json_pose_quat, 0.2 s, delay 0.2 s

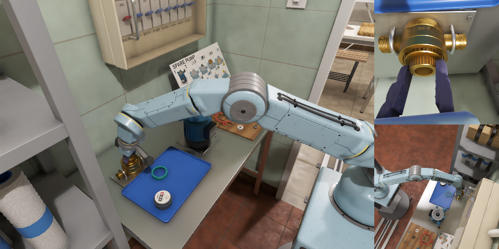R 739 301 77, 30 7 -95, -23 97 0, 34. Camera 225 606 625, 50 -64 -59, -80 -60 -3
{"arm": {"position": [0.739, 0.301, 0.077], "rotation": [0.158, -0.117, 0.980, 0.018], "gripper": 0.034}}

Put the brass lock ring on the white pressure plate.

{"arm": {"position": [0.750, 0.301, 0.077], "rotation": [0.152, 0.231, 0.960, -0.034], "gripper": 0.000}}
